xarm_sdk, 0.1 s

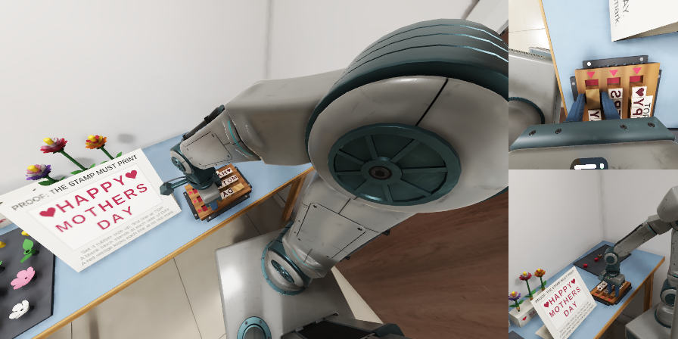R 283 189 32, -1 0 -100, 95 30 -1, 32. Camera -4 129 532, 59 -18 -79, -28 -96 0
arm.set_servo_cartesian([283.2, 189.2, 32.1, -179.6, -0.3, 107.6])
arm.set_gripper_position(245)

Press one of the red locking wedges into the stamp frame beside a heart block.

arm.set_servo_cartesian([283.2, 189.4, 49.9, -179.7, -0.4, 107.5])
